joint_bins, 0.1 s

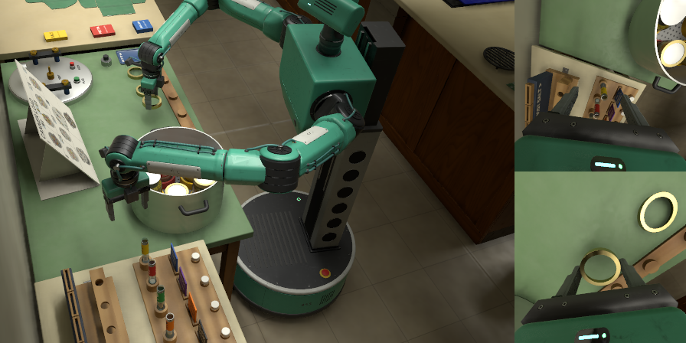R joints 90 52 -105 101 -93 75 -109, 585 -299 78, 0 0 -100, -38 -93 0, 72. L joints 115 43 -121 71 112 -84 -49, 702 393 266, 0 0 -100, -94 -33 1, 82. Torso joints 588. Base. Camera 698 1337 1392, -24 -66 -71, -97 22 12

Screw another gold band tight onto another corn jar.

132 119 131 129 132 133 125 145 129 128 127 128 129 128 128 189 127 128 128 128
